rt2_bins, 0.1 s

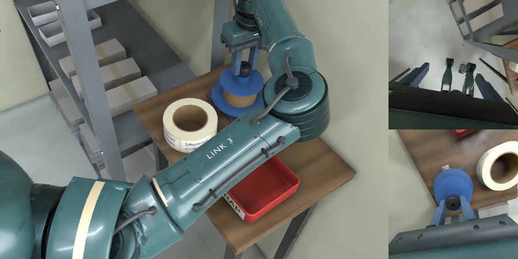R 532 -382 119, 0 0 -100, -58 82 0, 32. L 388 152 268, 0 0 -100, 0 -100 0, 110. Base. Camera -138 -362 712, 62 9 -78, 15 -99 1

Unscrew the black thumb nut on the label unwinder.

0 128 128 128 128 128 173 253 128 128 128 128 128 128 0 128 128 128
